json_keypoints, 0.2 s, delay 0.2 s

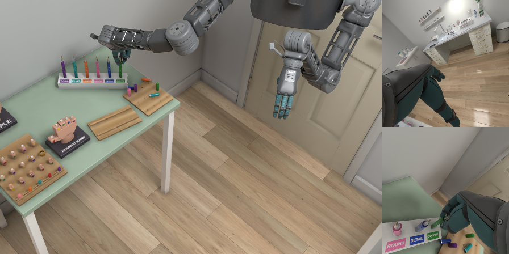R 141 -684 889, 10 -5 -99, -94 34 -11, 6, tips 15 37 124, 24 59 125, 6 58 124, -11 42 56. L 459 -2 1137, 0 0 -100, -100 0 0, 96, tips 15 12 123, 21 -106 124, 4 -106 125, -13 -107 122. Base. Camera 1638 -170 2301, -65 -7 -76, -19 98 7
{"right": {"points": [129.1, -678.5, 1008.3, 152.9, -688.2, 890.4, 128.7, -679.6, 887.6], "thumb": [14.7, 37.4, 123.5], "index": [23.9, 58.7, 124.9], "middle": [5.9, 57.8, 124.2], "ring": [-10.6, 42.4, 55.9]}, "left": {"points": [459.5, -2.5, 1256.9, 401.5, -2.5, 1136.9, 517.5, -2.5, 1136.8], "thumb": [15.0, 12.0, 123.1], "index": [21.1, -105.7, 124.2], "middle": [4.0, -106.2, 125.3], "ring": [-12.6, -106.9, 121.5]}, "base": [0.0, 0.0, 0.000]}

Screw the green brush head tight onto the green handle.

{"right": {"points": [137.2, -671.6, 1008.7, 144.5, -694.0, 890.6, 137.9, -675.3, 888.3], "thumb": [17.1, 45.5, 121.1], "index": [23.2, 54.5, 123.7], "middle": [5.7, 55.6, 123.0], "ring": [-10.6, 42.4, 55.7]}, "left": {"points": [459.5, -2.6, 1256.9, 401.4, -2.5, 1136.9, 517.4, -2.5, 1136.9]}}
